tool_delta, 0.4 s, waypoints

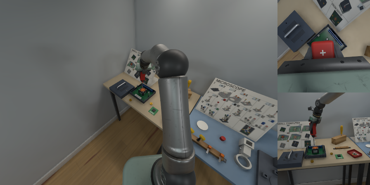R 30 498 706, -8 90 43, 98 0 19, 42. Head -5 46. Camera 740, 0 72 70, 100 0 0

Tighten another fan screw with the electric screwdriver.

R496475516500500500490
